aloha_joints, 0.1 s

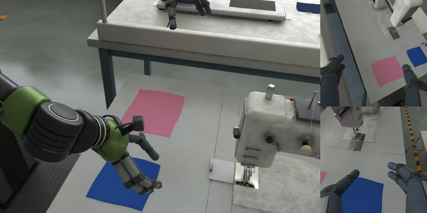R joints 18 11 64 56 -74 26, 620 -260 106, 66 11 -74, 21 -98 4, 64, tips 0 -41 146, 12 40 147, -12 40 147. L joints 6 15 90 53 -102 58, 618 150 271, 44 -27 -86, -46 -89 5, 126, tips 0 75 145, 12 -74 147, -12 -74 147. Torso joints 801. Camera 732 -645 611, -18 75 -64, 97 24 1
[0.112, 0.256, 1.570, 0.919, -1.773, 1.019, 1.00, 0.000, 0.075, 0.145, 0.012, -0.074, 0.147, -0.012, -0.074, 0.147, 0.318, 0.185, 1.119, 0.977, -1.284, 0.453, 0.51, 0.000, -0.041, 0.146, 0.012, 0.040, 0.147, -0.012, 0.040, 0.147, 0.801]

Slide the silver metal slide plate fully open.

[0.112, 0.256, 1.570, 0.919, -1.773, 1.019, 1.00, 0.000, 0.075, 0.145, 0.012, -0.074, 0.147, -0.012, -0.074, 0.147, 0.208, 0.194, 1.010, 1.139, -1.028, 0.398, 0.34, 0.000, -0.029, 0.146, 0.012, 0.028, 0.147, -0.012, 0.028, 0.147, 0.801]
